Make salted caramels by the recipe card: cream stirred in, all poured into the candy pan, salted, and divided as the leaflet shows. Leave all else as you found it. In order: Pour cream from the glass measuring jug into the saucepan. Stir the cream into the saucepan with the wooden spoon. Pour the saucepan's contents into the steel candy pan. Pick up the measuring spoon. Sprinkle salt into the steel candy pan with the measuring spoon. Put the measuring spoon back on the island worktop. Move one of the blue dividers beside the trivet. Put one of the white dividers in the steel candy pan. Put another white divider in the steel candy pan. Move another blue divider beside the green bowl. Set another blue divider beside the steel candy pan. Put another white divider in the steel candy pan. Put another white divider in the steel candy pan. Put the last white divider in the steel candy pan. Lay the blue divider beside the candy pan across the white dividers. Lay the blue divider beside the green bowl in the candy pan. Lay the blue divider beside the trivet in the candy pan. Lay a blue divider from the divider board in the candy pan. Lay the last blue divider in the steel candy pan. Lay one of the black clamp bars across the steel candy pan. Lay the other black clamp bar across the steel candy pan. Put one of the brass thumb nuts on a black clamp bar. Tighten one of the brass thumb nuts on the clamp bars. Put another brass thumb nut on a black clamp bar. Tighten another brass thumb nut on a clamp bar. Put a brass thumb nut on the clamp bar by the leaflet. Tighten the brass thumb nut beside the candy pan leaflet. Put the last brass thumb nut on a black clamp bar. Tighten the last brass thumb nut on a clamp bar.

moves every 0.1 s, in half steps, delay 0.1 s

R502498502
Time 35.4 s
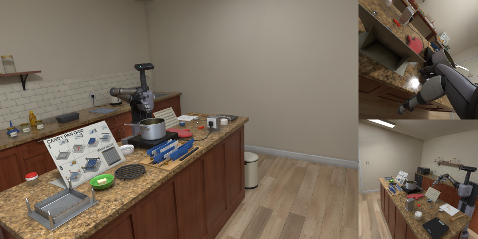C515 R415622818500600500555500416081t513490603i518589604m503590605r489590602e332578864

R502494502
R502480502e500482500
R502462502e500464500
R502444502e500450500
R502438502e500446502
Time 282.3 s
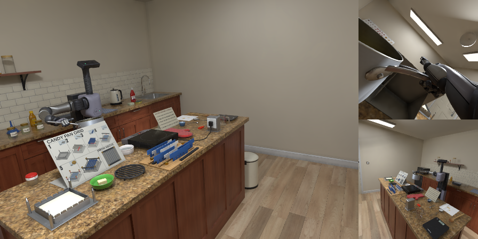C515 R306608659565569469555429456000t546584565i517527553m503531551r489535545e222592743

B500557500
B500554500
B500550499
B500546499
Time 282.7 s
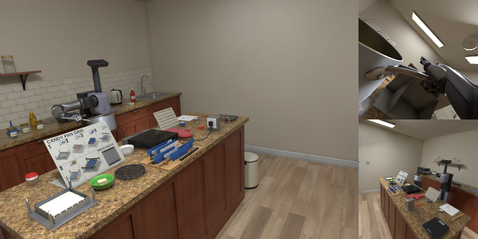C515 R320608680565569469555429456000t546584565i517527553m503531551r489535545e236592764

B500542500
B500537500
B500532500
B500528500
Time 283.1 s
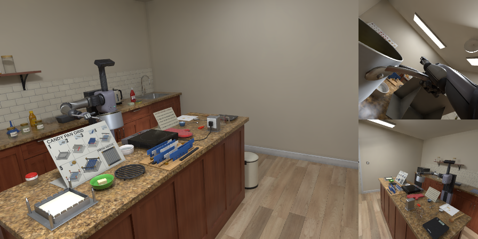C515 R330608695565569468555429456000t546584565i517527553m503531551r489535545e246592779

B500523500
B500518499
B500512499
B500507500
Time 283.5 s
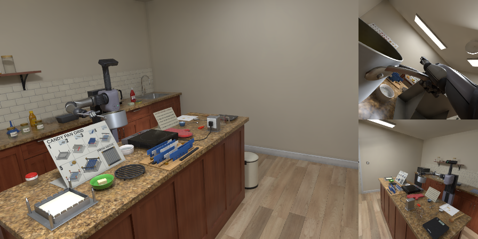C515 R336607704565569468555429456000t546584565i517527553m503531551r489535545e252592788

B502502501
B510499504
B523496509
B537494515
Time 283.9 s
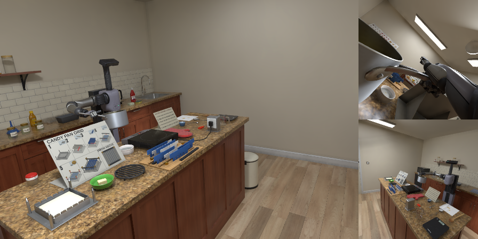C515 R337607704565569469554429456000t546584565i517527553m503531551r489535545e255592788

B548492519
B555491522
B558491524
B558491524
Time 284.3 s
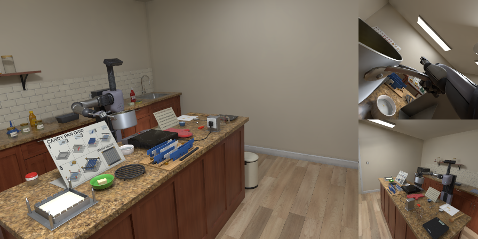C515 R362608693567569473557429459000t546584565i517527553m503531551r489535545e274592772

B553492522
B545493518
B533495513
B520497508
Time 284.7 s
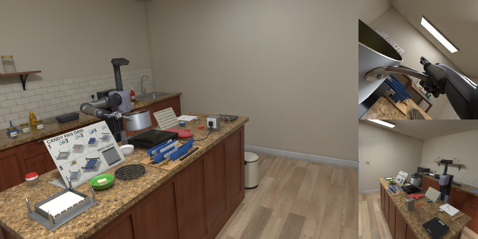C515 R393608680568570477560429463000t546584565i517527553m503531551r489535545e299592754

hold
hold
hold
hold
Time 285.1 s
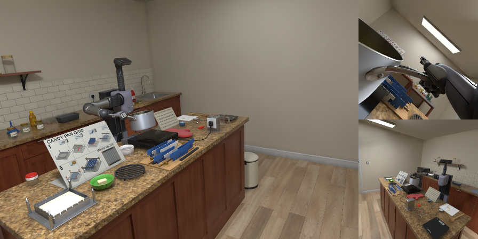C515 R399608679569569477560429464000t546584565i517527553m503531551r489535545e304592751

hold
hold
hold
hold
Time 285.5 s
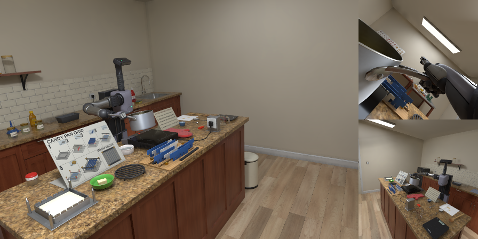C515 R399608679569569478560429464000t546584565i517527553m503531551r489535545e304592751

hold
hold
hold
R527496493512496497500
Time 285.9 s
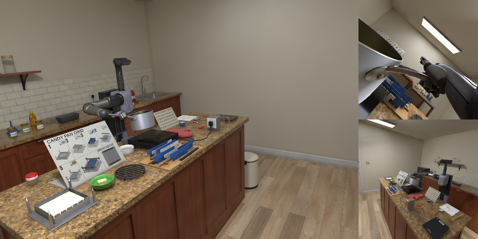C515 R399608679569569478560429464000t546584565i517527553m503531551r489535545e304592751

R554500482514494501500
R575504474517490506500
R580506470517492506500
R580506470517492506500
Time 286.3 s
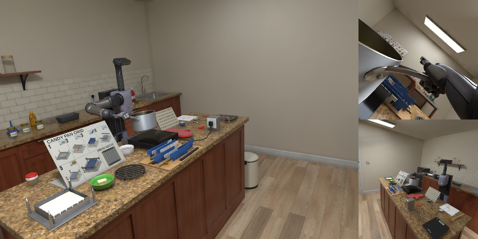C515 R406609676567572482564432464000t546584565i517527553m503531551r489535545e313592746

R575508474515492506500
R560516480514494503500
R544526487514496501500
R523536494
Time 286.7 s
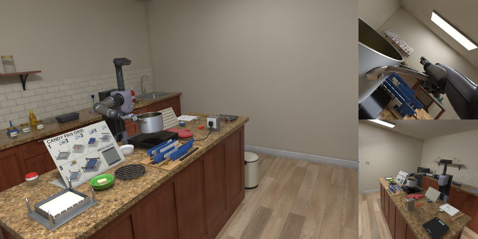C515 R420613670562577489570438465000t546584565i517527553m503531551r489535545e332591741

R506536501
R495522506
hold
hold
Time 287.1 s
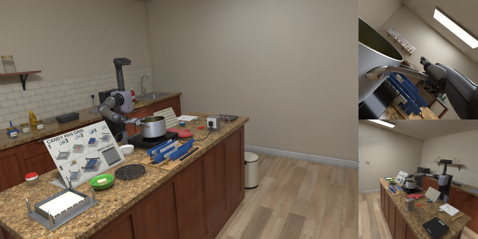C515 R424621668561578490572439465000t546584565i517528554m503531551r489535545e338594740

hold
hold
hold
hold
